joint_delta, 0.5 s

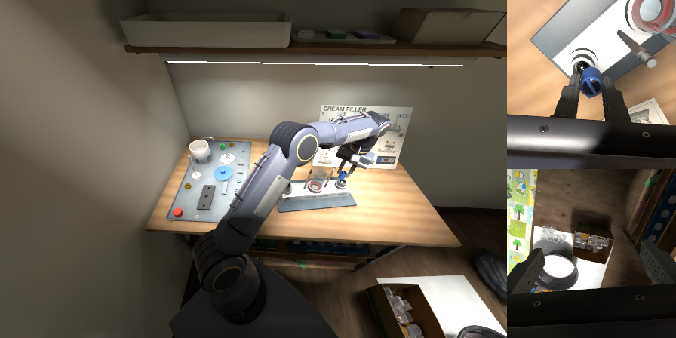R joints -20 -8 -25 102 -24 85 26, 326 -345 242, 0 0 -100, 47 88 0, 110. L joints -15 54 2 49 -21 82 24, 619 95 130, 0 0 -100, -7 100 0, 24. Torso joints 454. Base. Head 43 47. Camera 31 53 647, 50 46 -73, 68 -73 0

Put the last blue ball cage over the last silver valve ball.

L490519500487501498511498
